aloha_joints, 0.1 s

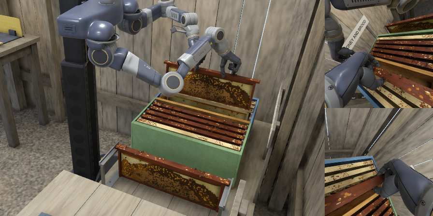R joints -4 71 -43 66 35 -86 19, 609 63 358, 0 -1 -100, 89 46 0, 19, tips 11 23 124, 17 69 125, 6 45 63, -10 43 56, -22 42 51. L joints 56 96 -83 111 100 -55 0, 438 103 357, -1 -4 -100, -57 82 -3, 20, tips 11 -23 123, 16 -71 125, 6 -45 63, -10 -43 56, -22 -42 51. Torso joints 551. Base. Camera 478 -1337 983, -11 85 -52, 99 16 6
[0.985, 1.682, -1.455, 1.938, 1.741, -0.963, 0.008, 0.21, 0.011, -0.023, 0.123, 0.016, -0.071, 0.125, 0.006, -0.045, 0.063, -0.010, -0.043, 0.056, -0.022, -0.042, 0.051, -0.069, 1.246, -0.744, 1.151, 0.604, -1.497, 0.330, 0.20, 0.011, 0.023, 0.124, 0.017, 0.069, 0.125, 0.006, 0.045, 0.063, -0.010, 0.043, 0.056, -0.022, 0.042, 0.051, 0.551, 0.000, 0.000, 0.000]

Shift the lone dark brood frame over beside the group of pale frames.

[0.986, 1.653, -1.508, 1.958, 1.669, -0.924, 0.050, 0.05, 0.028, -0.046, 0.116, 0.018, -0.049, 0.118, 0.006, -0.044, 0.063, -0.011, -0.043, 0.056, -0.022, -0.042, 0.051, -0.064, 1.201, -0.757, 1.166, 0.572, -1.472, 0.353, 0.04, 0.028, 0.052, 0.115, 0.018, 0.046, 0.117, 0.006, 0.045, 0.063, -0.010, 0.043, 0.056, -0.021, 0.042, 0.051, 0.552, 0.000, 0.000, 0.000]
